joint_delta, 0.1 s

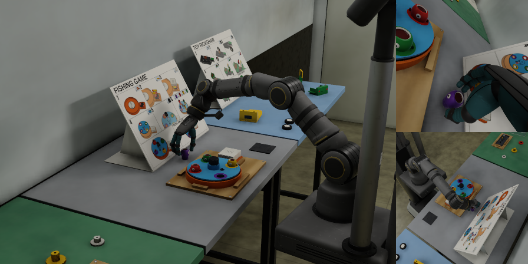R joints 7 44 0 63 40 69 -90, 593 41 32, 0 1 -100, 34 94 1, 42, tips 12 12 105, 20 66 105, 6 67 106. Torso joints 369. Base. Camera -413 1419 761, 53 -77 -36, -82 -57 0

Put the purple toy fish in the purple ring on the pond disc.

R500500500500500500500495t500504500i500497500m500496500 B500500500
